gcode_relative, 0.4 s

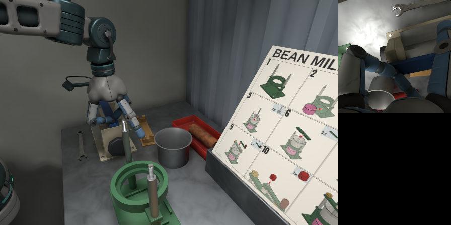R 482 -2 116, 0 -1 -100, 90 43 0, 6, tips 0 -12 126, 110 0 149, 0 13 126, -111 0 149. Base. Camera 366 -527 431, 45 75 -48, 85 -52 -2

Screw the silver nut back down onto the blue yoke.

G91 G1 X0.0 Y0.0 Z-0.8 A0.1 B0.0 C32.3 S14.2
M100 (thumb) 0.0 -4.1 0.2
M100 (index) 1.5 0.0 -0.8
M100 (middle) 0.0 3.6 0.2
M100 (ring) -1.1 0.0 -0.9
